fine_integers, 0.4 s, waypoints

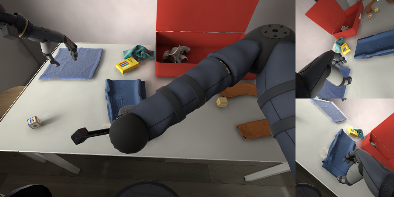R 328 93 92, 0 0 -100, 97 24 0, 52, tips 15 13 125, 21 80 126, 4 80 126, -13 81 121, -28 83 110. L 541 371 192, 0 0 -100, -71 70 0, 50, tips 15 -15 124, 21 -79 125, 4 -79 125, -13 -80 122, -28 -82 109. Base. Head 6 52. Camera 125 8 530, 61 6 -79, 10 -99 0
32825,9265,9172,-19322,-24746,34,5174,1478,1341,12465,2116,7988,12555,399,8041,12562,-1251,8051,12146,-2772,8281,10952,54143,37107,19228,-12114,28978,-6,4955,1481,-1477,12397,2104,-7921,12525,394,-7942,12524,-1263,-7988,12156,-2795,-8154,10894,0,0,0,1033,9085

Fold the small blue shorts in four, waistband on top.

33209,9635,1943,-19448,-24655,37,5198,1482,1317,12464,2110,7926,12557,401,8053,12562,-1246,8029,12150,-2782,8199,10950,54153,37073,19211,-12116,28983,-2,4960,1490,-1472,12398,2101,-7889,12527,398,-7897,12519,-1258,-7951,12160,-2789,-8172,10891,0,0,1,1026,9059
